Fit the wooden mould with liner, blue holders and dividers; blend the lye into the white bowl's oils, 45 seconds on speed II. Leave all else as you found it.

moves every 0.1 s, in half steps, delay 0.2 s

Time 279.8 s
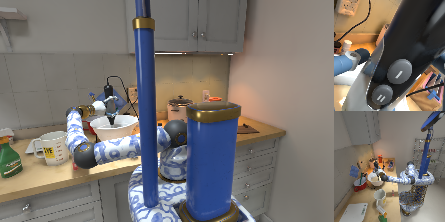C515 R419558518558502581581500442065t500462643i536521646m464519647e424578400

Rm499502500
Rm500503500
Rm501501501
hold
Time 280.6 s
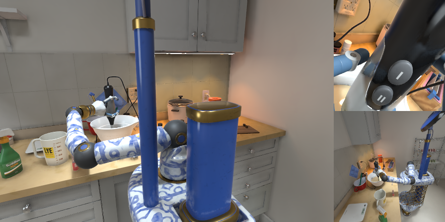C515 R419558518558502581581500442065t500462643i536521646m464521647e424578400

R494498488500522500500
R495500487500526500500
R492500488500524500500
R494498492502520500500
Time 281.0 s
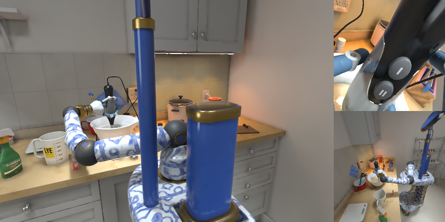C515 R419557516568502573573500432065t500462643i536521646m464521647e423576407

R497498495500512500500
Rt500501500m500499499
hold
Rt500502500
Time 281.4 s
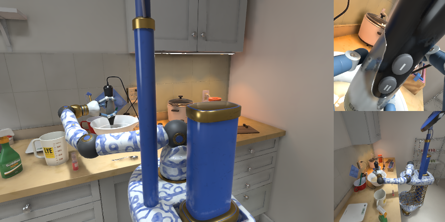C515 R418557514576502565565500424066t500461643i536521646m464521647e422574413

Rm501499500
hold
Rm501499501
hold
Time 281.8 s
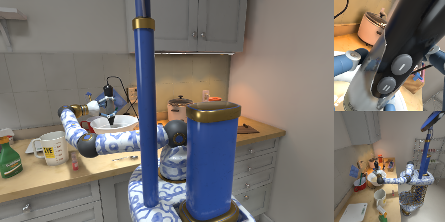C515 R418557514576502565565500424065t500462644i536521646m464521646e422574413

Rm501498501
hold
hold
hold
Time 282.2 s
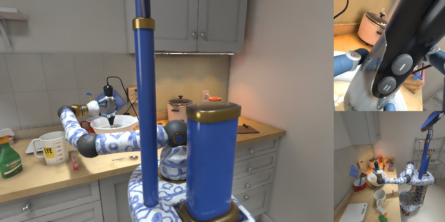C515 R418557514576502565565500424065t500462644i536521646m464521647e422574413

Rm501499499
Rm501499498
Rm501500497
hold
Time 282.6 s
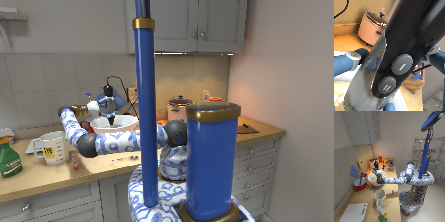C515 R418557514576502565565500424065t500462644i536521646m464520647e422574413

hold
Rm499500502
Rm500499503
hold
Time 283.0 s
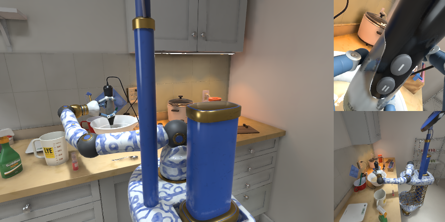C515 R418557514576502565565500424064t500462644i536521646m465521645e422574413

Rm500500501
Rt500493503i492495502m509495501
Rm510494500
Rt500498502i485491496m515491496
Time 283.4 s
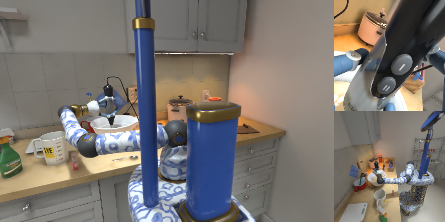C515 R418557514576502565565500424065t500462644i536521646m464521648e422574413

Rt500512502i485491495m498501498
Rt500508504i485491495m505497499
Rt500508504i486492494m507496502
Rt500509503i487490493
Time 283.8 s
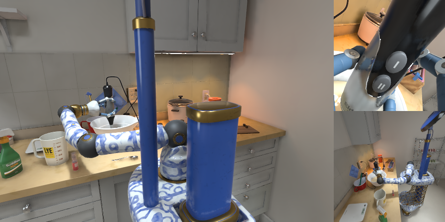C515 R418557514576502565565500424048t500461648i521514644m473517646e422574413

Rt500509503i489490493m506495501
Rt500510502i490490494m502497500
Rt500514501i491490495m500497500
Rt500515499i492490495m499498500
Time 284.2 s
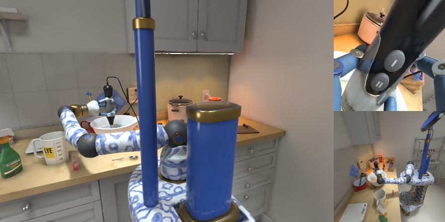C515 R418557514576502565565500424046t500459653i519514644m476516649e422574413

hold
hold
hold
hold
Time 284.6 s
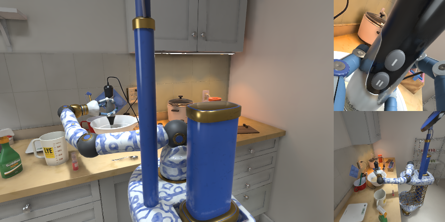C515 R418557514576502565565500424047t500460654i519516645m475518650e422574413

hold
hold
hold
hold
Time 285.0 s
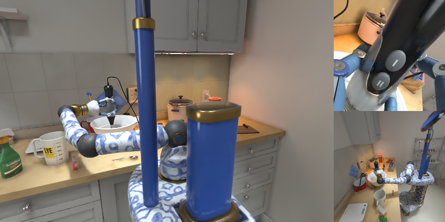C515 R418557514576502565565500424047t500461654i519516645m475518650e422574413

hold
hold
hold
hold
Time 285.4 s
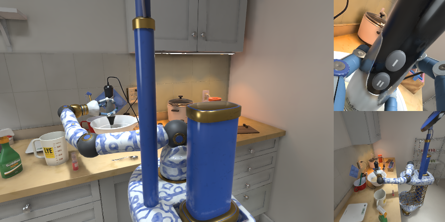C515 R418557514576502565565500424047t500461654i519516645m475518650e422574413

hold
hold
hold
hold
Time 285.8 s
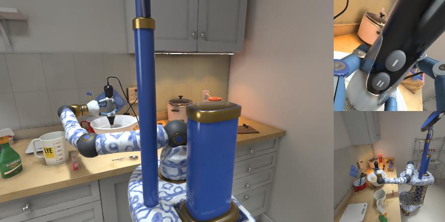C515 R418557514576502565565500424047t500461654i519516645m475518650e422574413

R500500500
R500490500
R500476500
R500464500
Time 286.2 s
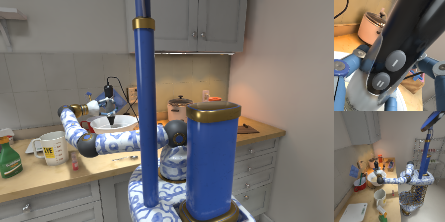C515 R418557514576502565565500424047t500461654i519516645m475518650e422574413

R502462498
R502460498
R502460500
R503464503500500502500
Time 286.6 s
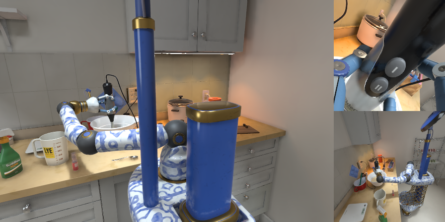C515 R417551514576502565565500424047t500461654i516517644m473517650e422570414

R509468506499500504500
R516472512496500507500
R523474518491500510500
R529480527489502512500
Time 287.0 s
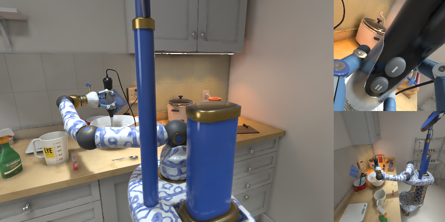C515 R419544515576504564564500424047t500461654i516517644m473517650e422565415

R534484532488502516500
R537486535488502518500
R538486533486500517500
R538486533486500517500
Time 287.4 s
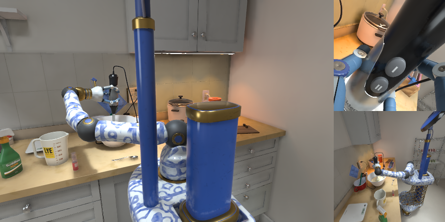C515 R425541521576517563563500423047t500461654i516517644m473517650e422556419

R537484535486500517500
R537484535486502517500
R538486533486502517500
R538486533488500518500
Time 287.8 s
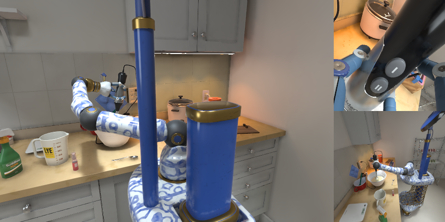C515 R433539528574532559563500422047t500461654i516517644m473517650e424546425

R538486533488500518500
R532486530488502516500
R527488525491502512500
R516492512494500509500
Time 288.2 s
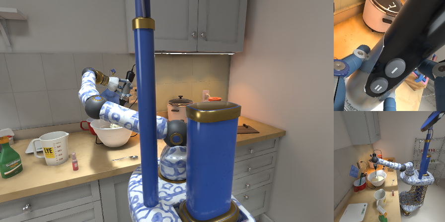C515 R441537536569547555562500421047t500461654i516517644m473517650e428537433

hold
hold
hold
hold
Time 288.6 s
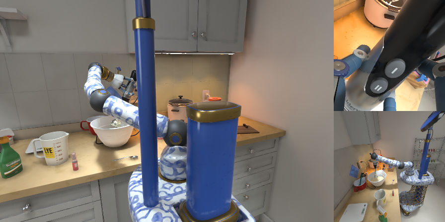C515 R443536538567552552562500421047t500461654i516517644m473517650e430534435

hold
hold
hold
hold
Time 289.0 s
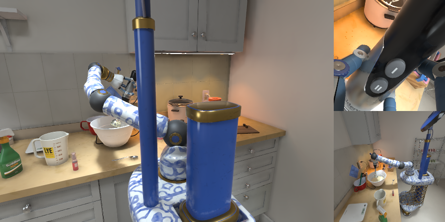C515 R443536538567552553562500421047t500461654i516517644m473517650e430534435

hold
hold
hold
hold
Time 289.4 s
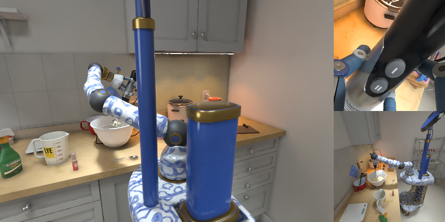C515 R443536538567552553562500421047t500461654i516517644m473517650e430534435

hold
hold
hold
hold
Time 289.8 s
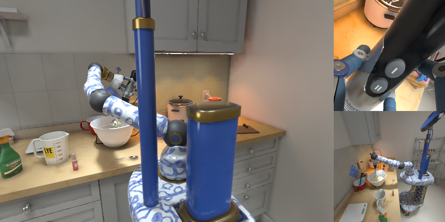C515 R443536538567552553562500421047t500461654i516517644m473517650e430534435

hold
hold
hold
hold
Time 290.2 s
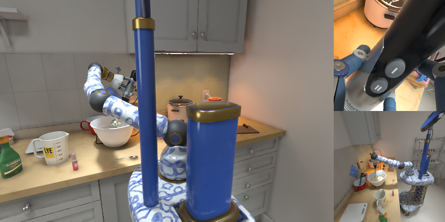C515 R443536538567552553562500421047t500461654i516517644m473517650e430534435

hold
hold
hold
hold
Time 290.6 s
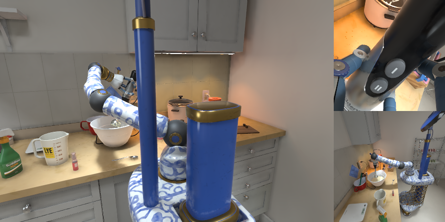C515 R443536538567552553562500421047t500461654i516517644m473517650e430534435

hold
hold
hold
hold
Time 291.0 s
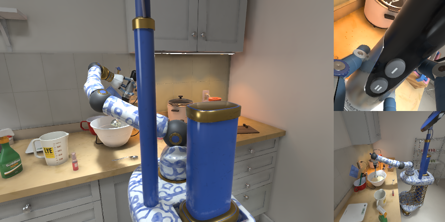C515 R443536538567552553562500421047t500461654i516517644m473517650e430534435

hold
hold
hold
hold
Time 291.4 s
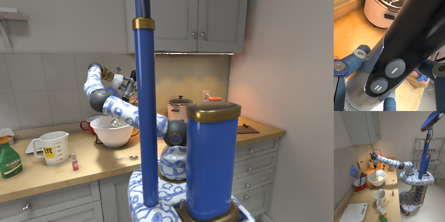C515 R443536538567552553562500421047t500461654i516517644m473517650e430534435

hold
hold
hold
hold
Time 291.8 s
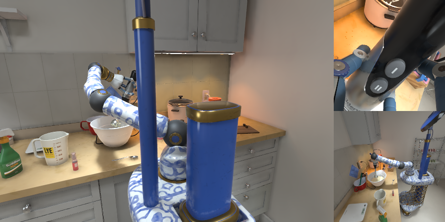C515 R443536538567552553562500421047t500461654i516517644m473517650e430534435

hold
hold
hold
hold
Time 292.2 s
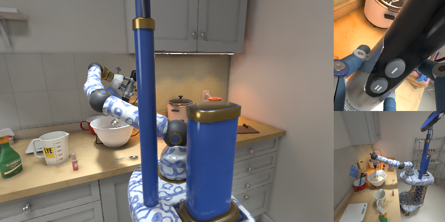C515 R443536538567552553562500421047t500461654i516517644m473517650e430534435

hold
hold
hold
hold
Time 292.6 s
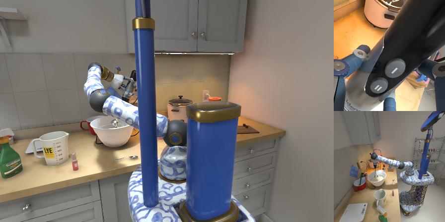C515 R443536538567552553562500421047t500461654i516517644m473517650e430534435

hold
hold
hold
hold
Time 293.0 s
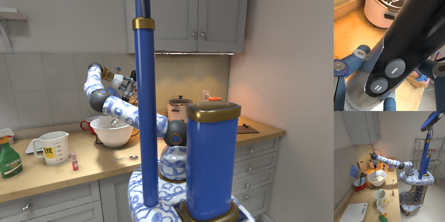C515 R443536538567552553562500421047t500461654i516517644m473517650e430534435

hold
hold
hold
hold
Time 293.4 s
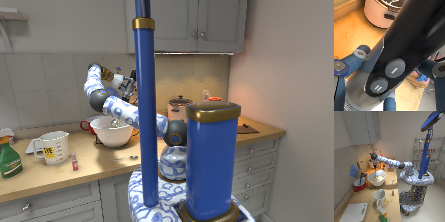C515 R443536538567552553562500421047t500461654i516517644m473517650e430534435

hold
hold
hold
hold
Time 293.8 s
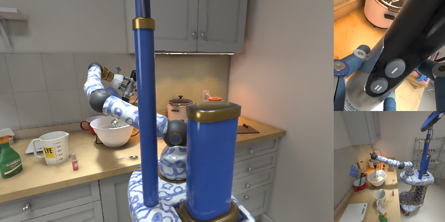C515 R443536538567552553562500421047t500461654i516517644m473517650e430534435

hold
hold
hold
hold
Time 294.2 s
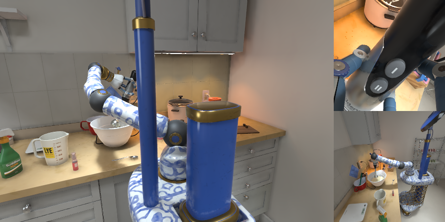C515 R443536538567552553562500421047t500461654i516517644m473517650e430534435

hold
hold
hold
hold
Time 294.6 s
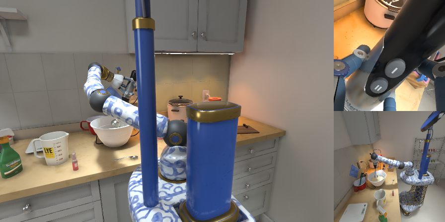C515 R443536538567552553562500421047t500461654i516517644m473517650e430534435

hold
hold
hold
hold
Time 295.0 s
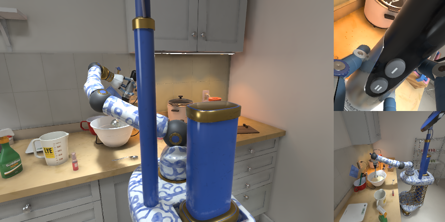C515 R443536538567552553562500421047t500461654i516517644m473517650e430534435

hold
hold
hold
hold
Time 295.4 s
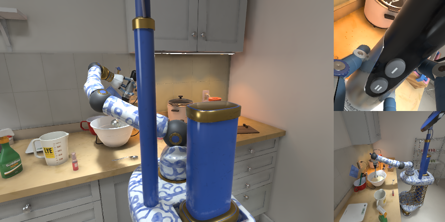C515 R443536538567552553562500421047t500461654i516517644m473517650e430534435

hold
hold
hold
hold
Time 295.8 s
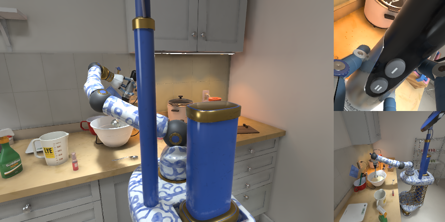C515 R443536538567552553562500421047t500461654i516517644m473517650e430534435

hold
hold
hold
hold
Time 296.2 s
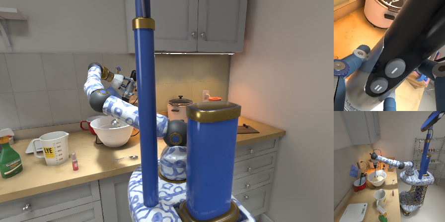C515 R443536538567552553562500421047t500461654i516517644m473517650e430534435

hold
hold
hold
hold
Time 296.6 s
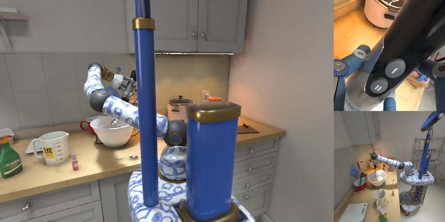C515 R443536538567552553562500421047t500461654i516517644m473517650e430534435

hold
hold
hold
hold
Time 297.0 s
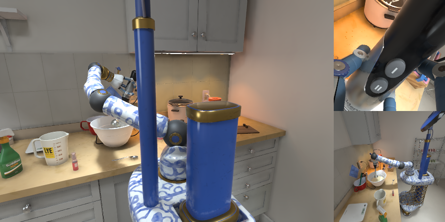C515 R443536538567552553562500421047t500461654i516517644m473517650e430534435

hold
hold
hold
hold
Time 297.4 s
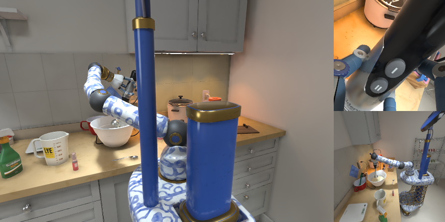C515 R443536538567552553562500421047t500461654i516517644m473517650e430534435

hold
hold
hold
hold
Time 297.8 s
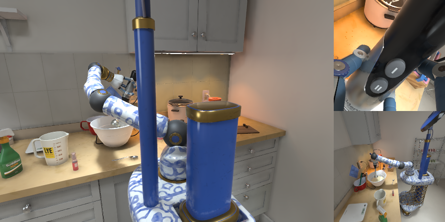C515 R443536538567552553562500421047t500461654i516517644m473517650e430534435

hold
hold
hold
hold
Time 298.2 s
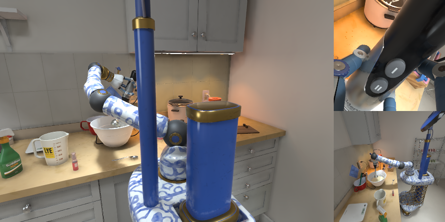C515 R443536538567552553562500421047t500461654i516517644m473517650e430534435

hold
hold
hold
hold
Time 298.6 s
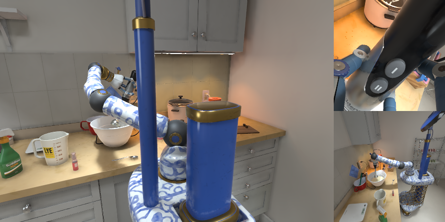C515 R443536538567552553562500421047t500461654i516517644m473517650e430534435

hold
hold
hold
hold
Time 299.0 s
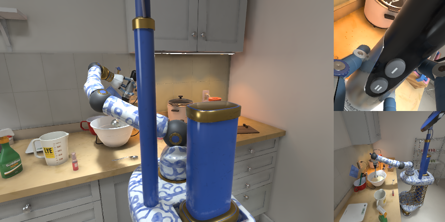C515 R443536538567552553562500421047t500461654i516517644m473517650e430534435

hold
hold
hold
hold
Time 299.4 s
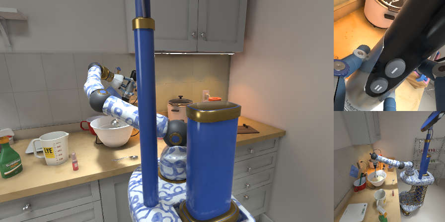C515 R443536538567552553562500421047t500461654i516517644m473517650e430534435

hold
hold
hold
hold
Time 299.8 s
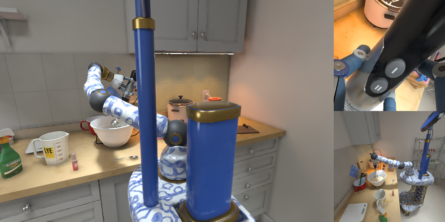C515 R443536538567552553562500421047t500461654i516517644m473517650e430534435

hold
hold
hold
hold
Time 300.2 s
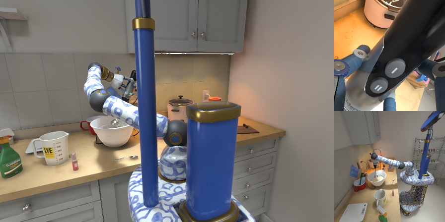C515 R443536538567552553562500421047t500461654i516517644m473517650e430534435

hold
hold
hold
hold
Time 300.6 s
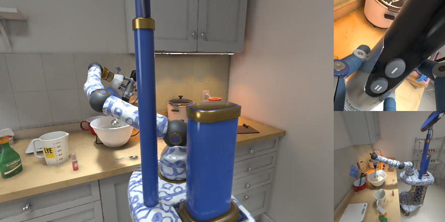C515 R443536538567552553562500421047t500461654i516517644m473517650e430534435

hold
hold
hold
hold
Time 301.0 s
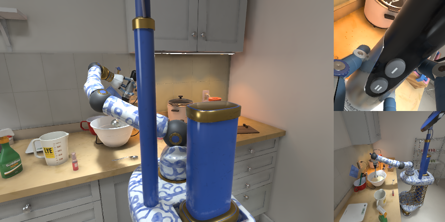C515 R443536538567552553562500421047t500461654i516517644m473517650e430534435

hold
hold
hold
hold
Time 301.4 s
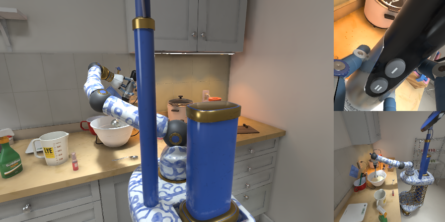C515 R443536538567552553562500421047t500461654i516517644m473517650e430534435

hold
hold
hold
hold
